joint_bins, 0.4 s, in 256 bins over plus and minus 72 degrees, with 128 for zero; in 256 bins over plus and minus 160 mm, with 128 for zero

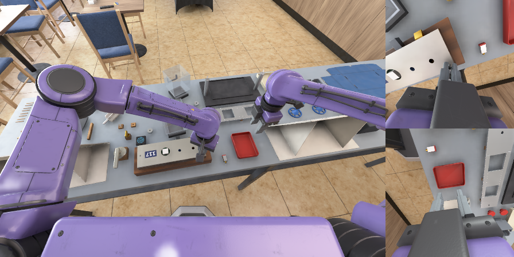R joints 115 63 62 117 -54 -96 -20, 450 -253 183, 1 0 -100, 98 18 1, 34. L joints 104 7 63 103 -60 -74 86, 385 -43 95, 0 1 -100, -41 -91 0, 8. Torso joints 839. Base. Head 0 57. Camera 120 -1 681, 54 0 -84, 0 -100 0

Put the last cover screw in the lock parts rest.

128 128 128 128 128 128 128 93 141 136 139 132 147 113 125 0 129 128 128 128 128 128
